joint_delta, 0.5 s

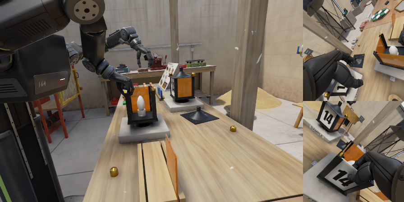R joints 113 -4 -113 121 56 -81 127, 387 100 183, 15 2 -99, 98 12 15, 3, tips 12 28 104, 19 43 106, 6 45 105, -8 36 47, -18 35 43. L joints 131 78 -117 121 93 -62 19, 462 281 302, 0 0 -100, -90 44 0, 48, tips 13 -9 105, 20 -69 105, 5 -69 105, -8 -34 55, -18 -33 50. Torso joints 698. Base. Camera 529 -568 339, -5 96 -28, 100 3 -8

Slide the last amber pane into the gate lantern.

R499499499501499499502512t501498500i500511499m500508500r500498505l501498506 L500500500501500500500501t500500500i500500500m500500500r500500500l500500499 B500500500
